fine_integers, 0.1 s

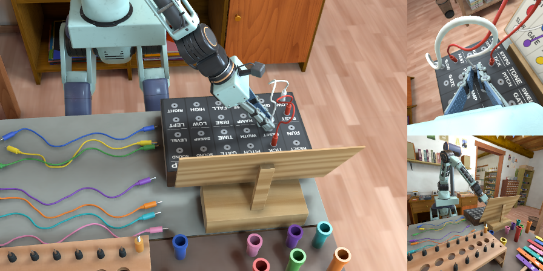R 448 386 95, 11 62 -78, 99 -16 1, 11. Base. Camera 1192 105 933, -64 11 -76, 11 99 5
44784,38567,9511,-19887,-16956,-7119,1123,0,0,0

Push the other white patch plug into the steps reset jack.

44804,38469,8011,-20007,-17008,-6950,0,-17,-13,0
